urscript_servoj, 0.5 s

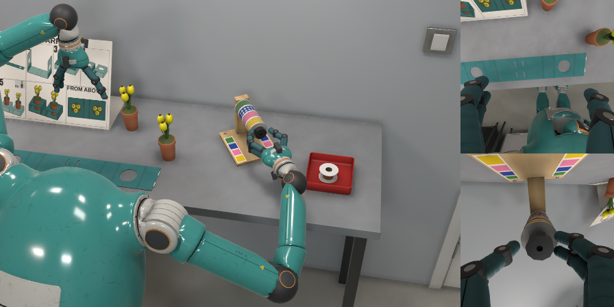R joints 18 62 19 109 -56 31 35, 564 -342 124, 78 63 -1, -63 78 2, 47, tips 0 -33 145, 12 31 147, -12 31 147. L joints 138 69 -62 101 -56 115 -16, 408 163 289, 0 0 -100, 0 -100 0, 126, tips 0 75 145, 12 -74 147, -12 -74 147. Torso joints 383. Base. Camera -768 -719 1272, 70 25 -66, 32 -95 -2
servoj([0.3114, 1.0884, 0.3367, 1.8960, -0.9764, 0.5374, 0.6100]) # right
rq_move(161) # right
set_thumb([0.000, -0.033, 0.145]) # right
set_index([0.012, 0.031, 0.147]) # right
set_middle([-0.012, 0.031, 0.147]) # right
servoj([2.4117, 1.2102, -1.0908, 1.7694, -0.9731, 2.0028, -0.2817]) # left
rq_move(0) # left
set_thumb([0.000, 0.075, 0.145]) # left
set_index([0.012, -0.074, 0.147]) # left
set_middle([-0.012, -0.074, 0.147]) # left
set_torso([0.383])
set_base([0.000, 0.000, 0.0000])

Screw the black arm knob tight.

servoj([0.3910, 0.9276, 0.4242, 1.9065, -1.2272, 0.7046, -0.2892]) # right
set_index([0.012, 0.032, 0.147]) # right
